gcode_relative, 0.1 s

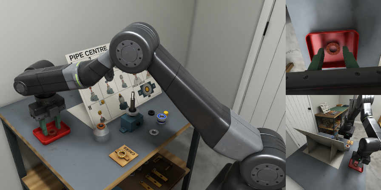R 701 252 25, 0 0 -100, 1 -100 0, 42. Base. Camera 12 556 598, 56 -65 -51, -74 -67 5

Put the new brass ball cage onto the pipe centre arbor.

G91 G1 X-10.5 Y-3.4 Z12.6 A-0.1 B0.1 C0.0 S48.8
